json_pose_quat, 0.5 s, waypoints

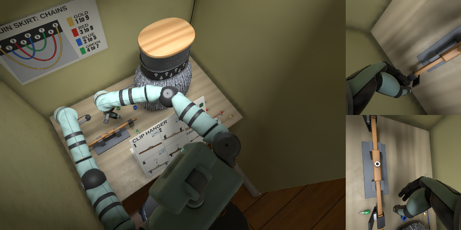R 595 -75 828, -47 -37 -80, 77 27 -58, 20, tips 12 23 104, 18 56 106, 3 56 105. L 595 145 848, -72 18 -68, -70 -17 69, 2, tips 13 -32 105, 18 -46 105, 4 -47 105. Base. Camera 140 122 1890, 22 -35 -91, -72 -68 9
{"right": {"position": [0.595, -0.075, 0.828], "rotation": [0.099, -0.524, -0.790, 0.302], "gripper": 0.020, "thumb": [0.012, 0.023, 0.104], "index": [0.018, 0.056, 0.106], "middle": [0.003, 0.056, 0.105]}, "left": {"position": [0.595, 0.145, 0.848], "rotation": [0.191, 0.678, -0.615, -0.355], "gripper": 0.002, "thumb": [0.013, -0.032, 0.105], "index": [0.018, -0.046, 0.105], "middle": [0.004, -0.047, 0.105]}, "base": [0.000, 0.000, 0.000]}

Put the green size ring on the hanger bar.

{"right": {"position": [0.650, -0.091, 0.776], "rotation": [0.066, -0.758, -0.627, 0.168], "gripper": 0.035, "thumb": [0.013, 0.014, 0.104], "index": [0.018, 0.064, 0.106], "middle": [0.003, 0.064, 0.105]}, "left": {"middle": [0.004, -0.046, 0.105]}}
